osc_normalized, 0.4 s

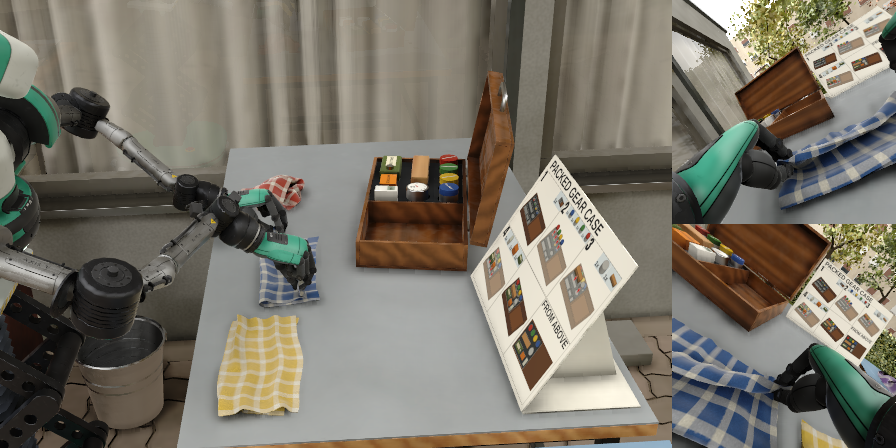R 603 49 860, 21 9 -97, 98 0 21, 0, tips 14 37 126, 23 48 125, 7 48 126, -10 43 56, -22 42 51. L 561 280 853, 59 -10 -80, -80 -9 -59, 0, tips 14 -39 125, 25 -48 125, 6 -48 125, -10 -43 56, -22 -42 51. Base. Camera 621 -1340 1702, 4 89 -46, 100 -5 -3

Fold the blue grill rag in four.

[-0.105, -0.001, 0.168, 0.033, 0.025, -0.001, 1.00, 0.000, 0.000, 0.000, 0.000, 0.000, 0.000, 0.000, 0.000, 0.000, 0.000, 0.000, 0.000, 0.000, 0.000, 0.000, -0.056, -0.005, 0.072, 0.002, 0.132, -0.021, 0.99, 0.000, 0.000, 0.000, 0.000, 0.000, 0.000, 0.000, 0.000, 0.000, 0.000, 0.000, 0.000, 0.000, 0.000, 0.000, 0.000, 0.000, 0.000]
